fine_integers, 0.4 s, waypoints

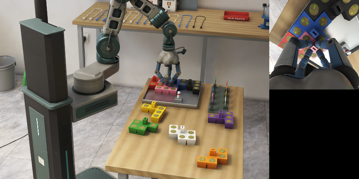R 438 -146 858, -3 -4 -100, -82 -57 5, 26, tips 0 -21 157, 18 0 157, 0 23 157, -20 0 157. Base. Camera -1010 -1463 1740, 61 66 -43, 73 -68 1
43761,-14604,85843,27350,-14344,-91,2551,0,-2117,15669,1814,0,15734,0,2333,15705,-1999,0,15697,0,0,0

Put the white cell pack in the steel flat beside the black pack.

41797,-17185,88962,27349,-14344,-99,3981,0,-3018,15671,2954,0,15730,0,2907,15718,-2909,0,15706,114,0,-3
